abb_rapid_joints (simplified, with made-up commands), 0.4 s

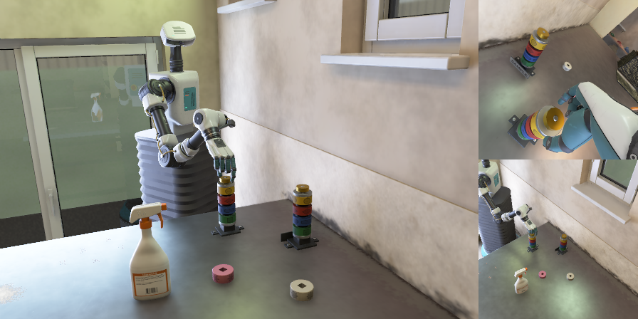R joints 35 17 98 5 -96 17, 561 -361 216, 0 0 -100, 94 -34 0, 45, tips 15 6 124, 15 87 125, 6 44 73, -10 41 63, -22 40 57. Torso joints 360. Base. Camera 1416 -1449 665, -57 78 -27, 81 58 -3
MoveAbsJ [34.9,17.1,98.3,5.0,-96.3,17.3], v10, fine, tool0;
g_MoveTo 44.7;
Set_thumb [14.7,5.8,124.3];
Set_index [14.9,87.4,125.4];
Set_middle [6.1,43.7,72.6];
Set_ring [-9.7,41.2,63.3];
Set_little [-21.7,39.7,57.5];
Set_torso [360.3];
Set_base [0.0,0.0,0.0];

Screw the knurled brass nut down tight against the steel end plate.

MoveAbsJ [39.5,17.8,103.9,5.8,-106.4,17.0], v150, fine, tool0;
g_MoveTo 47.2;
Set_thumb [15.1,4.0,124.1];
Set_index [15.0,89.2,125.4];
Set_middle [6.1,43.9,74.0];
Set_ring [-9.6,40.5,65.6];
Set_little [-21.4,39.4,58.7];
